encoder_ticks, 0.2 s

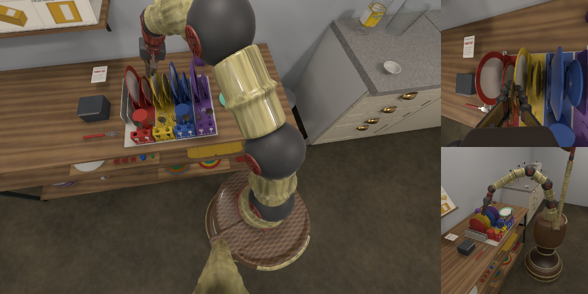R joints -8 19 24 78 21 39 8, 751 171 212, 32 28 -91, -18 -92 -35, 3. Torso joints 130. Base. Camera 32 167 837, 36 -18 -92, -44 -90 0
1952,2267,2319,2937,2289,2487,2141,3,130,0,0,2048

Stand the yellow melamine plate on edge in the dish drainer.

1952,2266,2320,2938,2290,2485,2140,15,130,0,0,2048
